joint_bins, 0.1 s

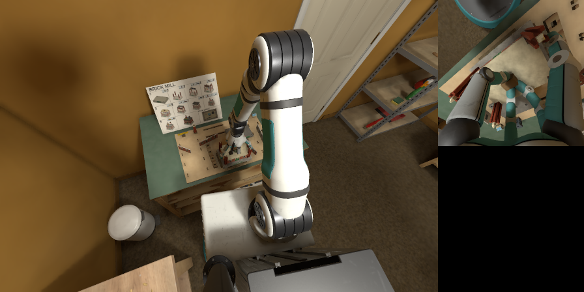R joints -3 35 126 -3 19 -5, 462 15 99, -1 -2 -100, 99 17 -1, 15, tips 0 -17 146, 89 -29 145, 9 12 146, -9 12 146, -89 -29 145. Torso joints 830. Base. Camera 9 177 920, 50 -8 -86, -16 -99 0

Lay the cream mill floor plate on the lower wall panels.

128 128 128 128 128 128 0 128 123 131 128 128 128 129 133 131 127 132 130 128 128 128 128 128 128 128
